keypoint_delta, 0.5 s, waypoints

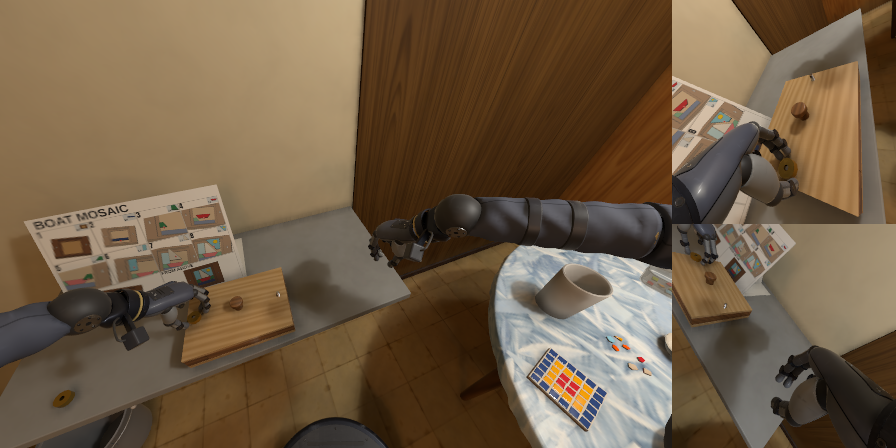R 121 443 351, 0 100 0, -72 0 70, 21, tips 15 29 124, 24 64 125, 6 64 125, -10 40 66, -22 39 60. L -354 548 254, 0 100 -1, -49 -1 -87, 34, tips 15 -22 124, 23 -72 126, 6 -72 125, -10 -40 66, -21 -39 60. Base. Camera 617, 0 68 73, 100 0 0

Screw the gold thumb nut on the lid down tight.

R500500500503500497497500503t500500500i500500500m500501500l500500500 L500500500534499490467499512t500500500i500500500m500500500r500500500l500500499 B500500500
